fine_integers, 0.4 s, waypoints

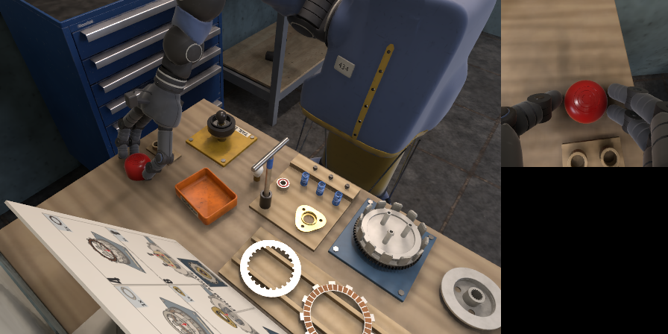R 784 -182 33, 54 -6 -84, -11 -99 0, 58, tips 0 -40 176, 15 39 178, -15 42 178. Base. Camera 1027 331 598, -52 -43 -74, -67 74 4
78384,-18188,3285,29777,-1705,8782,5834,0,-4040,17600,1517,3925,17771,-1517,4163,17773,0,0,0

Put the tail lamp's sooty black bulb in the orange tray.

78316,-18157,4012,29775,-1912,8724,6668,0,-4532,17597,1517,4424,17767,-1517,4446,17771,-4,-5,-4
